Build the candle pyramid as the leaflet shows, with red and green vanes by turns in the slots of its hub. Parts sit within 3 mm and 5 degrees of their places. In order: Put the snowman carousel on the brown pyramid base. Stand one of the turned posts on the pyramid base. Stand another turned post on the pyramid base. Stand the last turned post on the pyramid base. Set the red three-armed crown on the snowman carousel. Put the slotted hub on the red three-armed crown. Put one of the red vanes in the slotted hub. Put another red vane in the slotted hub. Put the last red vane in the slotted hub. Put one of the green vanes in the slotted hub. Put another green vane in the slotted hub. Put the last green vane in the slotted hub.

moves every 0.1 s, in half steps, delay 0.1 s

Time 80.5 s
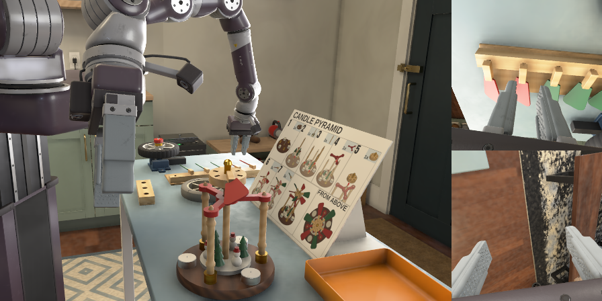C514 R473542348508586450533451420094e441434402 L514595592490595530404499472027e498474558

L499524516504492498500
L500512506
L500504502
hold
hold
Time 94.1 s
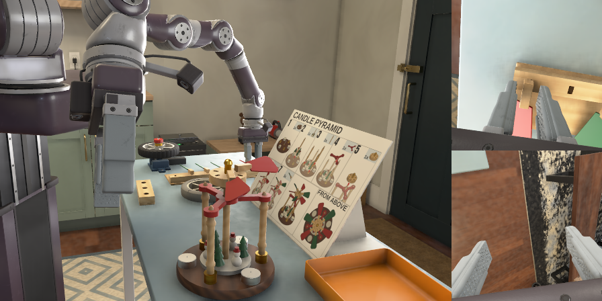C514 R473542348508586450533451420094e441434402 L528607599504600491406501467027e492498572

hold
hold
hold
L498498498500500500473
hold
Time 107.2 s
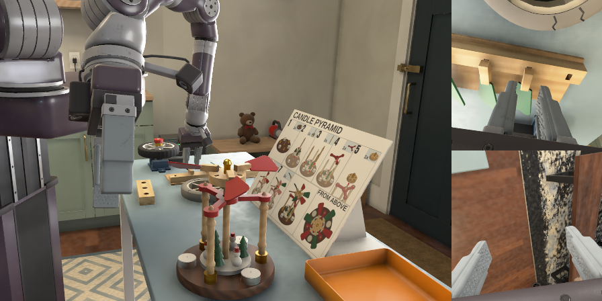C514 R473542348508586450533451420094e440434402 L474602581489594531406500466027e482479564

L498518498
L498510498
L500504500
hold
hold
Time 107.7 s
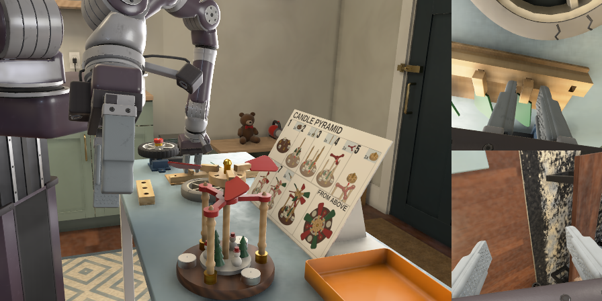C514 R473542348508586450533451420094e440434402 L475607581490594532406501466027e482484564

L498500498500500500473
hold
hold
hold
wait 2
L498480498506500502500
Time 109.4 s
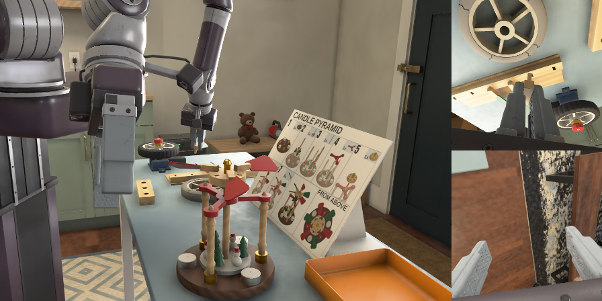C514 R473542348508586450533451420094e440434402 L482578551495591540404484523011e492458533

L530446390495574510500
L532448387496574504500
L532450383494572502500
L534452381494570498500e434448423
L534454381492566497500e426452441
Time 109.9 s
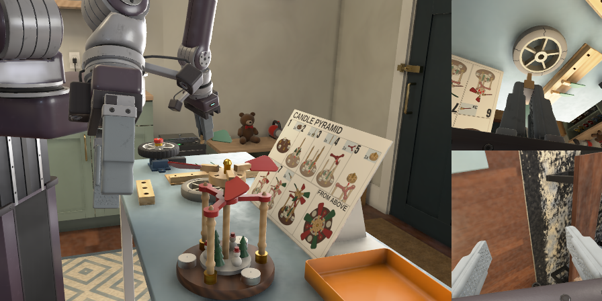C514 R473542347508586450533451420094e440434402 L491563520515592535441480578011e484442501

L533456379490560495500e431458457
L535456375487556493500e438464470
L535458373487552491500e446472478
L535460373487548491500e457478483
L533464371485544491500e469486482
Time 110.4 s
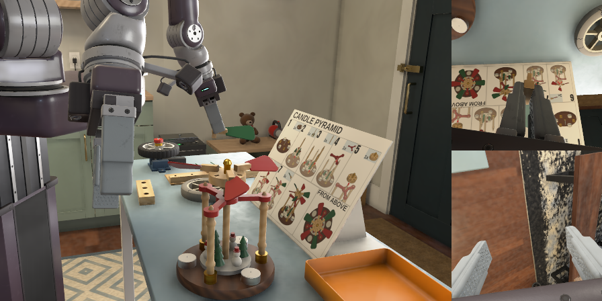C514 R473542348508586450533451420094e441434402 L500552487535593515487489599011e467432490

L531466369485540493500
L531470367487538493500
L533476367487538493500
L531486369487534493500
L527498380490530495500
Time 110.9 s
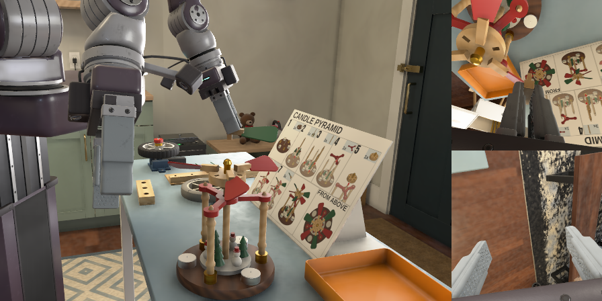C514 R473542347508586450533451420094e441434402 L508545452542590492522499598011e463431482

L521516406494524498500
L514528437498516500500
L508528467500510500500
L501522488
L498510498
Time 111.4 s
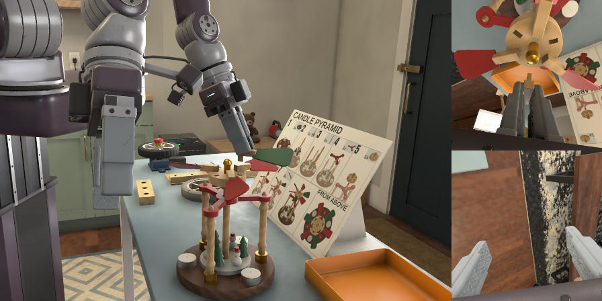C514 R473542347508586450533451420094e441434402 L512551433540590484537500593011e467439471

L498500500500500500500
L498498502
hold
hold
hold
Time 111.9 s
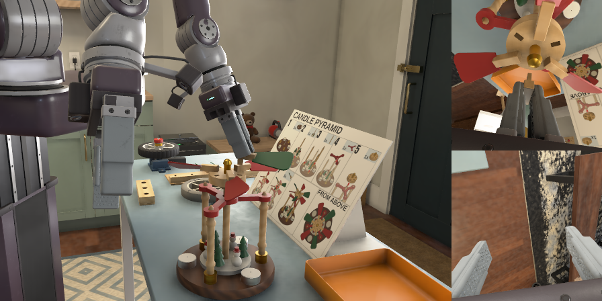C514 R473542347508586450533451420094e441434402 L512552433540590484537500593011e468440470

L498498504
L498498506
hold
hold
hold
L496510502
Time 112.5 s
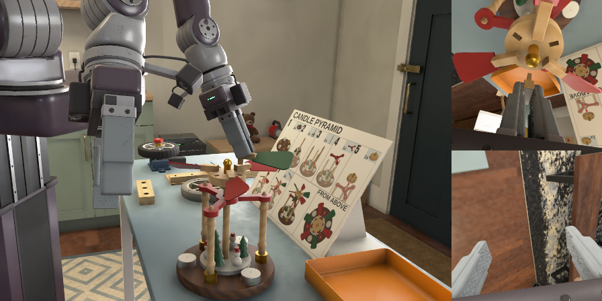C514 R473542347508586450533451420094e441434402 L512552433540590483537500593011e468440470

L496520504
L496518504
L498512502
L498508502
L498506502
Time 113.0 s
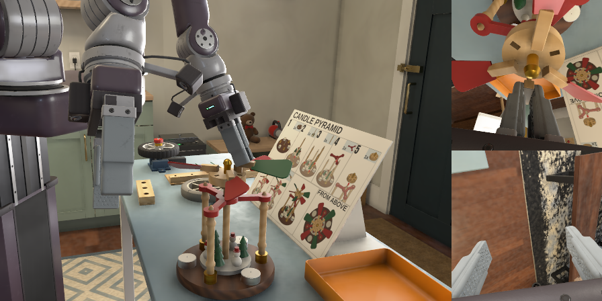C514 R473542347508586450533451420094e441434402 L512556433540590484537500593011e469443469

L498504502
L498504504
L498506504
L498510502500500502500
L498510500500502502500
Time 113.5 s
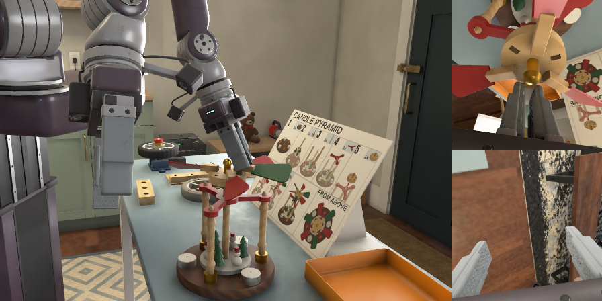C514 R473542347508586450533451420094e441434402 L512558433540590484537500593011e469444468

L498510500
L498504502500502500500
hold
hold
hold
L498498502500500500510
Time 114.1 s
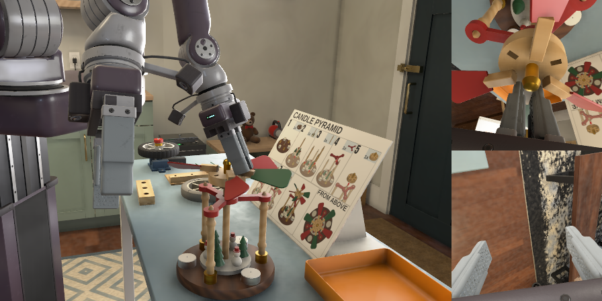C514 R473542347508586450533451420094e441434402 L512560433539591483538500592011e470446468

L498498502500500500507
L498500502
hold
hold
hold
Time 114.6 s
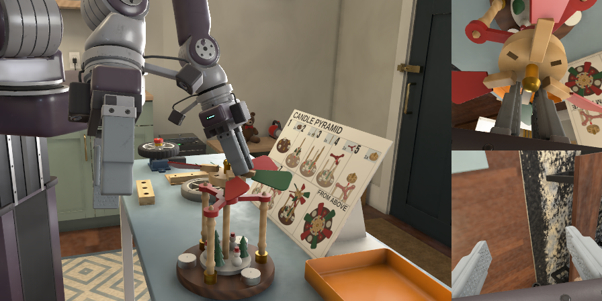C514 R473542347508586450533451420094e441434402 L512560433539591484538500592018e470446467

L498474504
L499452510498496500500
L491448547496482506500
L486456587495468514509
L482476616493456517500
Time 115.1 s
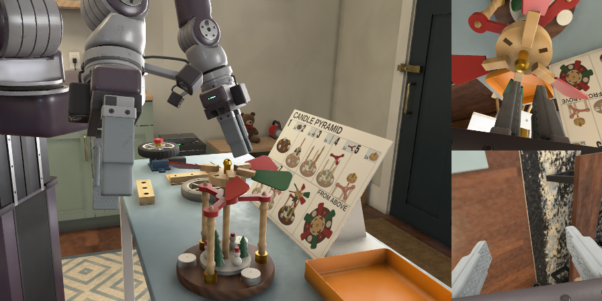C514 R473542347508587450533451420094e441434402 L511551440537592485530503595021e469439472

L477500630493448519500
L476516634495444518500
L475524632497444516500
L475530630497444516500
L473532630499442514500
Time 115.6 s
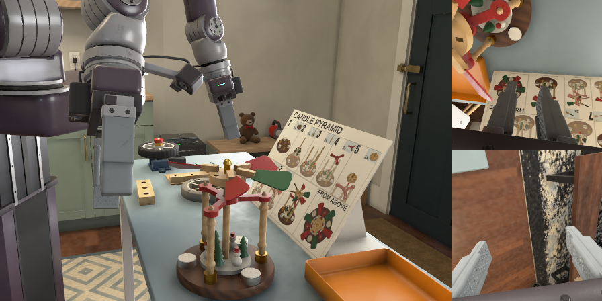C514 R473542347508587451533451420094e441434402 L506553473527596494482511598027e469433489

L475534630501442512500
L475536630503444512500
L475538628503444512500
L475540628505442510500
L477542626507442508500
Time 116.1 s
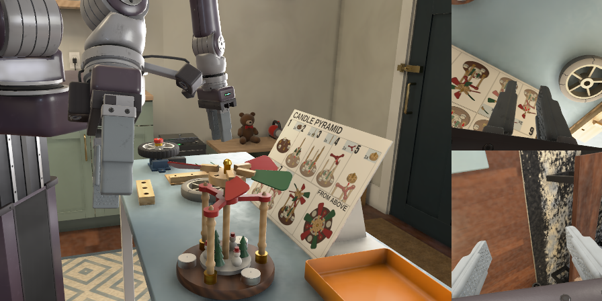C514 R473542348508587450533451420094e441434402 L500563507516599505434507575027e473438506

L477542624508444505500
L477544624510444505500
L477544624510444505500
L477546622510446503500e512550577
L479548622512446501500
